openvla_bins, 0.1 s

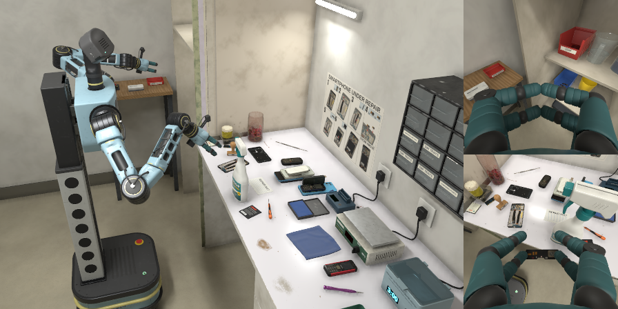R -81 -34 1757, 54 42 73, 61 40 -68, 41, tips 19 -29 131, 19 29 131, -19 30 131, -19 -30 131. L -444 -494 2379, 50 -3 87, 84 28 -47, 0, tips 19 6 108, 19 -7 108, -19 -6 108, -19 7 108. Base. Camera 1087, 0 -87 -50

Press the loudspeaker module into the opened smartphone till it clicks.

133 120 145 128 129 128 94 128 128 128 128 128 128 128 128 128 128 128 128 128 128 128 128 128 128 0 128 128 128 128 128 128 128 128 128 128 128 128 128 128 128
